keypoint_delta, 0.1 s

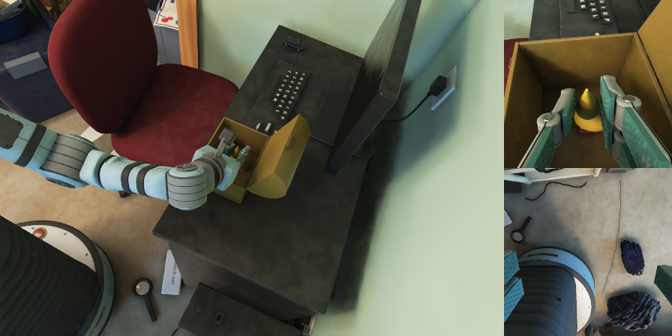R -267 725 -257, 0 100 0, -39 0 -92, 120. L 45 623 374, 39 62 68, 87 0 -49, 24. Camera 1411, 11 87 47, 99 -13 0

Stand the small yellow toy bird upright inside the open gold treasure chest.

R500500500 L500502500492500505509501495
